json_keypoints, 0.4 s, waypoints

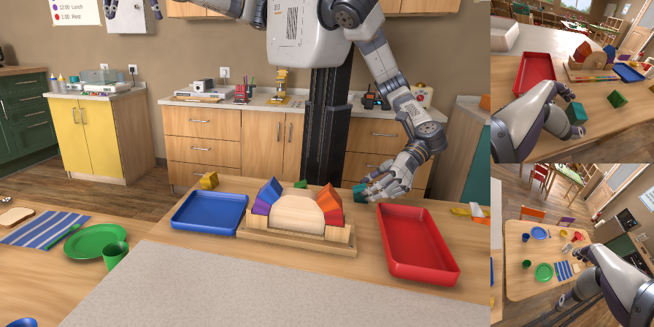R 625 7 458, 0 0 -100, 100 0 0, 96, tips 15 -12 123, 21 106 124, 4 106 125, -13 107 122, -28 104 102. L 190 437 37, 50 -55 -67, -74 -67 0, 63, tips 15 -7 124, 23 -85 126, 7 -86 125, -10 -40 66, -22 -40 59. Base. Camera 846 866 400, -50 -78 -38, -84 54 0
{"right": {"points": [625.1, 6.9, 577.9, 567.0, 6.9, 458.0, 683.0, 7.0, 457.9], "thumb": [14.9, -12.0, 123.1], "index": [21.1, 105.6, 124.2], "middle": [3.9, 106.3, 125.3], "ring": [-12.6, 106.7, 121.6], "little": [-28.2, 104.3, 102.2]}, "left": {"points": [129.9, 503.7, 116.9, 159.4, 409.6, 37.0, 220.7, 465.4, 36.9], "thumb": [15.3, -7.3, 124.4], "index": [23.4, -84.9, 125.8], "middle": [6.6, -85.7, 125.3], "ring": [-9.7, -40.1, 65.6], "little": [-21.7, -39.5, 59.0]}, "base": [0.0, 0.0, 0.000]}

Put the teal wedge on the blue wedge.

{"right": {"points": [625.0, 6.9, 578.0, 566.9, 7.0, 458.0, 682.9, 7.0, 457.9]}, "left": {"points": [134.7, 498.5, 104.8, 166.8, 407.0, 24.6, 222.8, 458.0, 24.7], "thumb": [14.4, -9.5, 124.4], "index": [24.0, -83.1, 124.8], "middle": [6.6, -82.0, 125.3], "ring": [-9.7, -40.1, 66.6], "little": [-21.5, -39.5, 59.1]}, "base": [0.0, -0.1, 0.000]}
